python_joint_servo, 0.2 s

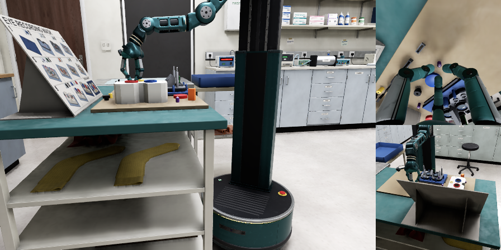R joints 55 35 52 11 -48 162, 407 -443 927, 0 0 -100, -74 67 0, 21, tips 0 -19 153, 16 9 152, -16 9 152. Torso joints 836. Base. Camera 1328 317 1014, -86 -45 -26, -46 89 -1
arm.servo_j([0.963, 0.605, 0.901, 0.199, -0.834, 2.828])
arm.gripper.move(0.021)
arm.move_thumb(0.000, -0.019, 0.153)
arm.move_index(0.016, 0.009, 0.152)
arm.move_middle(-0.016, 0.009, 0.152)
torso.move(0.836)
base.move(0.000, 0.000, 0.000)

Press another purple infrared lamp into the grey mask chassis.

arm.servo_j([0.963, 0.615, 0.807, 0.209, -0.750, 2.816])
arm.move_index(0.016, 0.010, 0.153)
arm.move_middle(-0.017, 0.010, 0.153)
